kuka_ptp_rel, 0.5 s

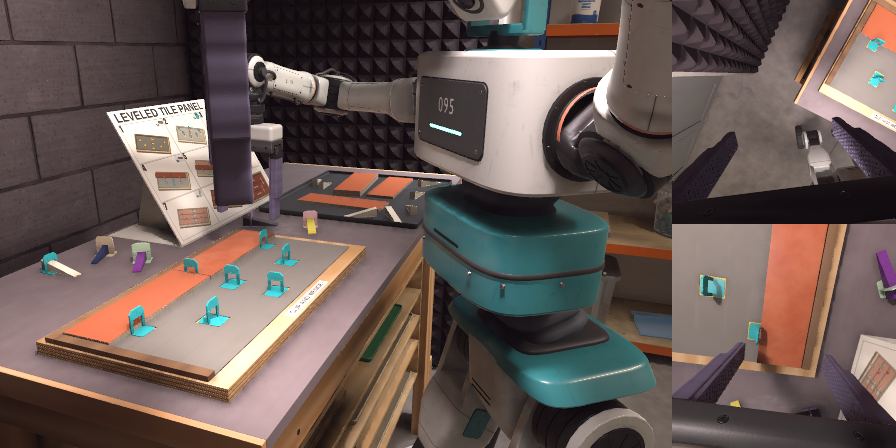R joints 84 69 -72 117 -89 101 -7, 400 -324 987, 3 -1 -100, 81 -58 4, 104. L joints 139 41 -116 83 125 -103 37, 458 267 1192, 0 0 -100, 0 -100 0, 128. Torso joints 366. Base. Camera 475 686 1277, -23 -92 -31, -97 24 -1

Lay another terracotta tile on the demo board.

R: PTP_REL {A1 -3.11, A2 25.70, A3 2.19, A4 7.33, A5 3.51, A6 -3.83, A7 -17.60}
